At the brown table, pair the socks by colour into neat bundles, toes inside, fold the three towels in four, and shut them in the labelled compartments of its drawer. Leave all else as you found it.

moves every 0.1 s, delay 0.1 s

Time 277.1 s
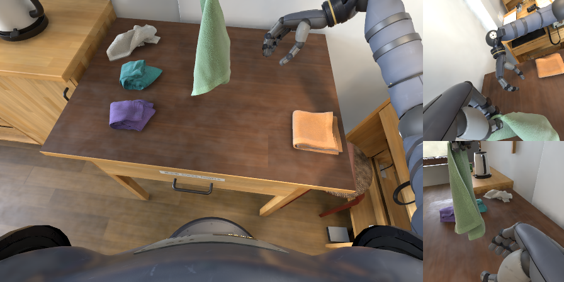C562 R542597364456577453427500568036t515521624i521572625m504572625r488573622l473575610e600582298 L500553367500600500405500468000t516460625i523448626m504450624r488453622l473451609e419510307 E500562

R489495504493501507500 L500500500500507500500
R488496504493501507500 L500500499500507500500
R487496503492501508500 L500499499500507500500
R487496503492501508500 L500500500499507500500
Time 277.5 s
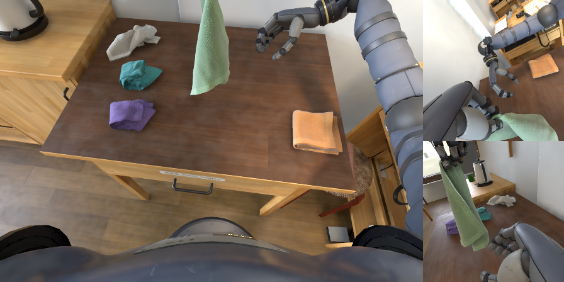C562 R537594366447565445428500569036t515521624i521572625m504572625r488573622l473575610e595582302 L500553367500600500402500478000t516460625i523448626m504451624r488453622l473451609e420513308 E500562

R487496503492501507500 L500500500499507500500
R487495503492501507500 L500500500500507500500
R486495502493500508500 L500499500500506500500
R486495501493500508500 L500500499500506500500
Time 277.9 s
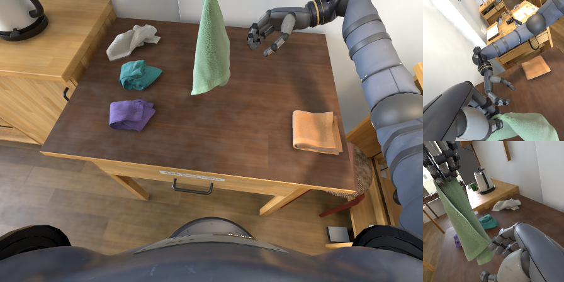C562 R531592367440551439429500570036t515521624i521572625m504572625r488573622l473575610e589583304 L500553367500600500401500489000t516460625i523448626m504451624r488453622l473451609e422515310 E500562

R487496501493501506500 L500500499500506500500
R489497501494501505500 L500499500500506500500
R491498501496501505500 L500499500500504500500
R494499500497500503500 L500500500500502500500
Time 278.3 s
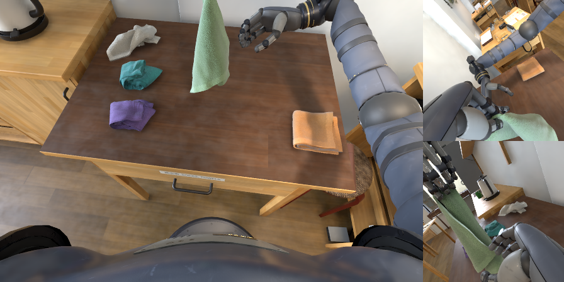C562 R525589368435538435429500571036t515521624i521572625m504572625r488573622l473575610e585584306 L500553367500600500400500498000t516460625i523448626m504451624r488453622l473451609e424517312 E500562

R497499499
L500500499500501500500
R500499500
hold
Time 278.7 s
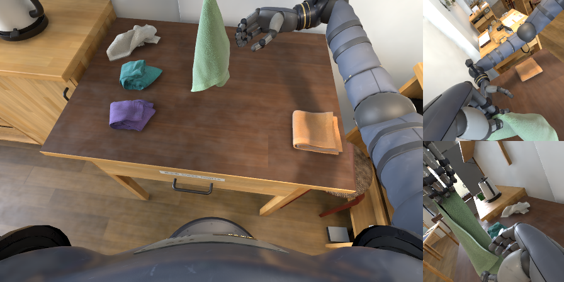C562 R523589368434535434429500571036t515521624i521572625m504572625r488573622l473575610e584585306 L500553367500600500400500501000t516460625i523448626m504451624r488453622l473451609e425518312 E500562

hold
hold
hold
hold
hold
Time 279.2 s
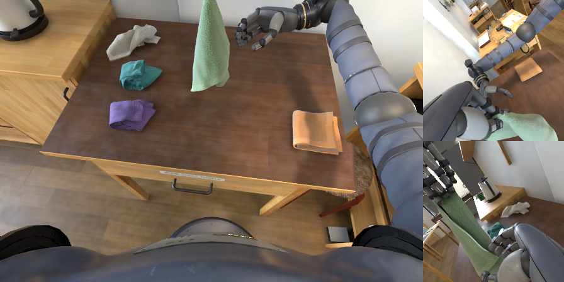C562 R523589368434535434429500571036t515521624i521572625m504572625r488573622l473575610e584585306 L500553367500600500400500501000t516460625i523448626m504451624r488453622l473451609e425518312 E500562

hold
hold
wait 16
R498501501500500501500
R496502502499499501500
